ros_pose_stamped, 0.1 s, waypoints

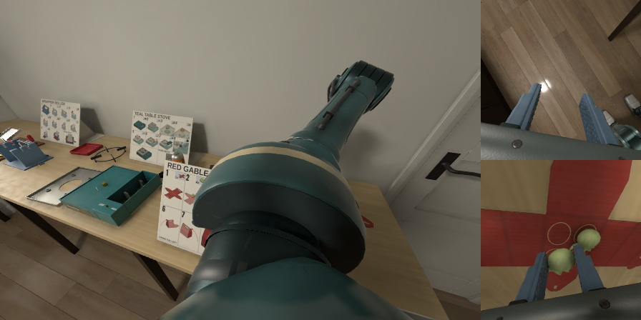R -128 -629 59, -42 -4 -91, 7 -100 1, 33. L 461 250 119, 36 -17 -92, -71 -69 -15, 50. Base. Head -74 35. Camera 53 -85 587, 22 -78 -58, -96 -27 0
right_pose: {position: {x: -0.1284, y: -0.6286, z: 0.0586}, orientation: {x: 0.976, y: 0.035, z: -0.215, w: 0.013}}
right_gripper: {position: 0.0331}
left_pose: {position: {x: 0.4606, y: 0.2499, z: 0.1188}, orientation: {x: 0.896, y: -0.395, z: 0.203, w: 0.003}}
left_gripper: {position: 0.0502}
base: {forward: 0.0000, left: 0.0000, turn_left: 0.000}
head: {pan: -1.299, tilt: 0.619}

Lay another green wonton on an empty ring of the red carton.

right_pose: {position: {x: -0.1260, y: -0.6277, z: 0.0411}, orientation: {x: 0.976, y: 0.034, z: -0.214, w: 0.013}}
right_gripper: {position: 0.0318}
left_pose: {position: {x: 0.4606, y: 0.2499, z: 0.1187}, orientation: {x: 0.896, y: -0.395, z: 0.203, w: 0.004}}
base: {forward: 0.0004, left: -0.0003, turn_left: -0.001}
head: {pan: -1.291, tilt: 0.618}
